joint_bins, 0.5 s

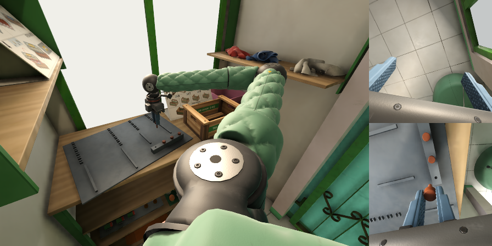R joints 78 108 -83 121 91 -84 -46, 442 -693 203, 0 0 -100, -86 51 0, 19. L joints -16 77 -3 137 58 -91 60, 457 467 52, 6 16 -98, 25 -96 -15, 110. Torso joints 703. Base. Head -72 34. Camera 83 -85 661, 26 -79 -56, -95 -31 0

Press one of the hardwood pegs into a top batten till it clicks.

131 139 130 83 134 121 89 0 129 127 126 127 126 128 127 255 131 128 128 128 128 128
